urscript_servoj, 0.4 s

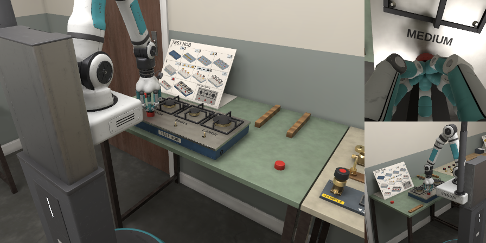R joints -14 12 144 0 24 146, 363 74 94, 0 0 -100, -67 -74 0, 1, tips 0 -9 143, 9 -3 143, 5 6 143, -5 7 143, -9 -3 143. Torso joints 694. Base. Camera -418 -760 632, 68 57 -47, 63 -77 -3
servoj([-0.2377, 0.2110, 2.5115, -0.0053, 0.4157, 2.5536])
rq_move(254)
set_thumb([0.000, -0.009, 0.143])
set_index([0.009, -0.003, 0.143])
set_middle([0.005, 0.006, 0.143])
set_ring([-0.005, 0.007, 0.143])
set_little([-0.009, -0.003, 0.143])
set_torso([0.694])
set_base([0.000, 0.000, 0.0000])

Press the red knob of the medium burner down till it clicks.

servoj([-0.2905, 0.1733, 2.4448, -0.0080, 0.5255, 2.5710])
rq_move(237)
set_thumb([0.000, -0.016, 0.146])
set_index([0.014, -0.004, 0.146])
set_middle([0.008, 0.011, 0.146])
set_ring([-0.008, 0.011, 0.146])
set_little([-0.014, -0.005, 0.146])
set_base([0.000, 0.000, 0.0001])
